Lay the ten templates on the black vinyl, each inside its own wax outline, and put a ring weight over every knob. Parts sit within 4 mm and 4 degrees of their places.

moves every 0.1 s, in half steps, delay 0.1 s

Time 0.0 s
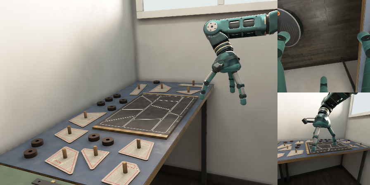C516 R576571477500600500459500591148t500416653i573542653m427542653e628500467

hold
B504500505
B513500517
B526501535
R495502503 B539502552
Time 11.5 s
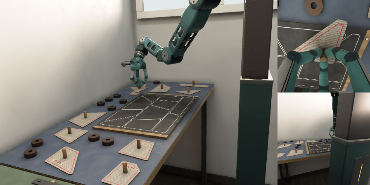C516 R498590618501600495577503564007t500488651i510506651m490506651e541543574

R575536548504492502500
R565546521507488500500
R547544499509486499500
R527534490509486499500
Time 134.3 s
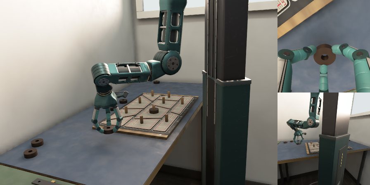C516 R464599491500600500507500400039t500474652i524514652m474515652e526541498

R544456593499514498500
R548472600499514498500
R554484601499516498500
R555492600499516498500i467482480m535481479
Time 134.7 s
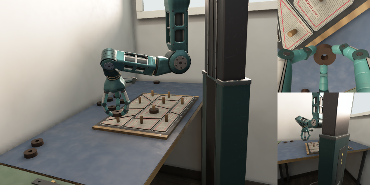C516 R474591510501600498496498400039t500474652i524514652m475515652e536541502

R559496598501516497500i467483480m535482479
R560498597501516497500i467483480m535482479
R567498595501516497500i467483480m535482479
R570498593502516499500i467483480m535482479
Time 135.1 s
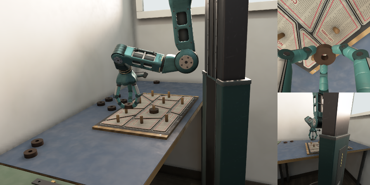C516 R484590528502600496486497401039t500474652i524514652m475515652e545540500

R574498588502514499500i467483480m535482479
R581500584502514499500i467483480m535482479
R585500579504516500500i467483480m535482479
R589500574504516500500i467483480m535482479
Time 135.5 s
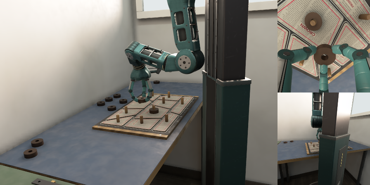C516 R502590548502600495474496404039t500474652i524514652m475515652e546540492

R589502571504514500500i467483480m535482479
R592502572504514500500i467483480m535482479
R593504569504514500500i467484480m535483479
R596504567504514500500i466484480m535483479
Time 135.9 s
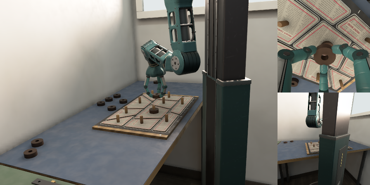C516 R521590562502600497464498407039t500474652i524514652m475515652e541540487

R599508563504514500500i466484480m536483479
R598510562504514500500i466484480m536483479
R594518557504512500500i466484480m536483479
R587522549503510501500i466484480m536483479
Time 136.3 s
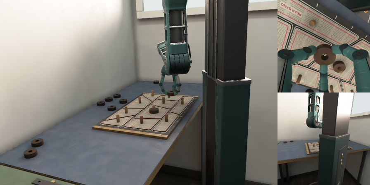C516 R540592574501600499455499411039t500474652i524514652m475515652e534541492

R564524535503508501500i466484480m536483479
R540520522i466484480m536483479
R515512509502502499500i466484480m536483479
R504504502i466484480m536483479
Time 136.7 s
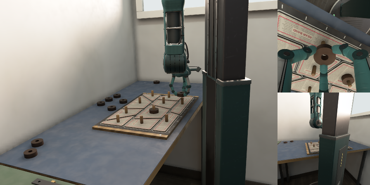C516 R552597581500600500451500413039t500474652i524514652m475515652e533541500

Ri466484480m536483479
Ri466485480m536484479
Ri466485480m536484479
R504502502i466485480m536484479
R507508503i466485480m536484479
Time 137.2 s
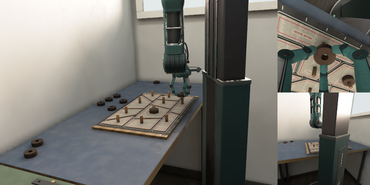C516 R552597581501600500450501413039t500474652i524514652m475515652e533541500

R505512504i466485480m536484479
R501518502i466485480m536484479
R500528500i466485480m536484479
R500536500i466485480m536484479
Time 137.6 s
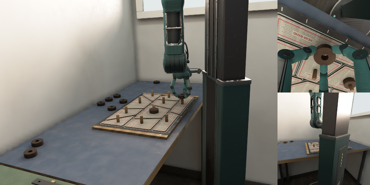C516 R553599581500600500451500413039t500474652i524514652m475515652e534541501

R500536500i466485480m536484479
R500528500i466485480m536484478
R500518500i466485480m537484478
R500510500i466485480m537484478
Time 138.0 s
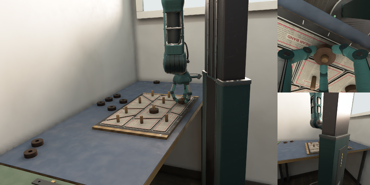C516 R553607581501600500450500413039t500474652i524514652m475515652e534541501

Ri465485480m537484478
Ri465485480m537484478
Ri465485480m537484478
Ri465485480m537484478
Rt500520491i473488486m529487485
